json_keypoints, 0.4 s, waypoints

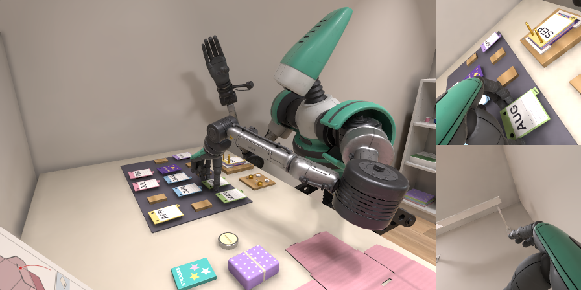R 451 -113 394, 27 88 39, 20 -45 87, 96, tips 15 -12 123, 21 106 124, 4 106 125, -13 107 122, -28 104 102. L 508 118 17, 1 -2 -100, -34 94 -2, 54, tips 15 -11 125, 24 -81 126, 6 -80 125, -10 -40 66, -21 -39 60. Base. Camera 578 820 362, -13 -94 -31, -99 14 -1
{"right": {"points": [417.8, -218.5, 347.1, 438.9, -86.9, 343.1, 462.1, -138.8, 444.2], "thumb": [15.0, -12.1, 123.1], "index": [21.1, 105.7, 124.2], "middle": [4.0, 106.4, 125.3], "ring": [-12.5, 106.8, 121.6], "little": [-28.2, 104.4, 102.2]}, "left": {"points": [506.7, 119.9, 137.2, 495.1, 152.9, 16.6, 520.1, 82.9, 17.9], "thumb": [15.2, -11.4, 124.8], "index": [24.0, -81.0, 125.6], "middle": [6.4, -80.4, 125.3], "ring": [-9.9, -40.1, 66.0], "little": [-21.3, -39.2, 59.7]}, "base": [0.0, 0.0, 0.000]}

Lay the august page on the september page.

{"right": {"points": [417.8, -218.6, 347.0, 439.0, -87.1, 343.1, 462.2, -138.9, 444.2], "thumb": [14.9, -12.0, 123.1], "index": [21.1, 105.6, 124.3], "middle": [3.9, 106.3, 125.3], "ring": [-12.6, 106.7, 121.6], "little": [-28.2, 104.3, 102.2]}, "left": {"points": [506.4, 120.0, 145.9, 497.4, 145.8, 25.4, 517.2, 90.3, 26.4], "thumb": [15.3, -15.5, 124.8], "index": [23.7, -79.6, 125.6], "middle": [6.4, -77.8, 125.4], "ring": [-9.9, -40.1, 61.9], "little": [-21.4, -39.2, 56.2]}}
